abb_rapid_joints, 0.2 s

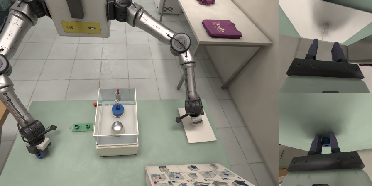R joints 74 18 -118 55 73 -45 69, 672 -198 20, 33 -9 -94, 26 97 0, 25. L joints 78 56 -118 54 76 -59 105, 527 676 96, -4 47 -88, -100 -6 1, 42. Torso joints 324. Base. Camera 894 244 877, -58 10 -81, 6 99 8
T_ROB_R: MoveAbsJ [74.4,18.2,-118.4,55.2,73.4,-44.7,68.9], vmax, fine, tool0;
T_ROB_R: g_MoveTo 25.5;
T_ROB_L: MoveAbsJ [78.4,56.4,-118.2,53.5,75.8,-59.4,104.7], vmax, fine, tool0;
T_ROB_L: g_MoveTo 41.9;
Set_torso [323.7];
Set_base [0.0,0.0,0.0];

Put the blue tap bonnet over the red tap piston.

T_ROB_R: MoveAbsJ [77.6,19.3,-120.3,59.0,74.4,-45.5,70.7], vmax, fine, tool0;
T_ROB_R: g_MoveTo 0.0;
T_ROB_L: MoveAbsJ [78.7,56.5,-118.2,53.8,75.7,-59.6,104.8], vmax, fine, tool0;
Set_torso [321.4];
